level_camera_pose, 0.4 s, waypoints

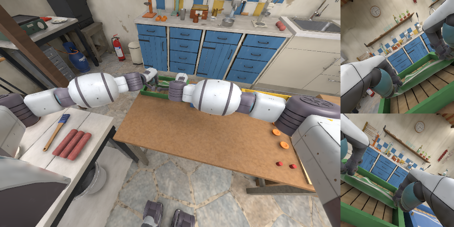R 72 520 589, 13 90 41, 27 -43 86, 0, tips 18 49 152, 29 58 153, 5 62 153. L -103 523 641, 13 91 40, -28 42 -87, 0, tips 14 -54 150, 32 -61 155, 6 -74 153. Base. Head 15 54. Camera 595, 0 81 58, 100 0 0
R518630397513590541527457586000t500500500i500500500m500500500 L474631410513591540472542413000t500500500i500500500m500500500 B500500500 E500500

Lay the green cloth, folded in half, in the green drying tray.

R516632392513591540528458586000t506526490i499484493m501493496 L472633405513591539472541413000t510480492i497519492m500506497
